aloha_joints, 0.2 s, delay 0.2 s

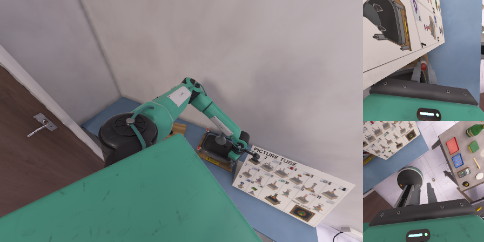R joints 121 63 -103 123 -71 95 -131, 454 -292 539, 1 0 -100, 17 -99 0, 18. L joints 74 38 -113 94 -104 51 -22, 548 182 112, 2 -15 -99, -99 -13 0, 14. Torso joints 833. Base. Head 59 47. Camera 97 68 844, 35 59 -73, 86 -52 0
[1.292, 0.671, -1.972, 1.639, -1.809, 0.882, -0.383, 0.13, 2.105, 1.102, -1.794, 2.149, -1.243, 1.654, -2.280, 0.16, 0.833, 0.000, 0.000, 0.000, 1.030, 0.819]

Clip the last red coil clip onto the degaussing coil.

[1.286, 0.668, -1.973, 1.632, -1.811, 0.877, -0.385, 0.00, 2.105, 1.102, -1.794, 2.149, -1.243, 1.654, -2.280, 0.16, 0.833, 0.000, 0.000, 0.000, 1.027, 0.819]
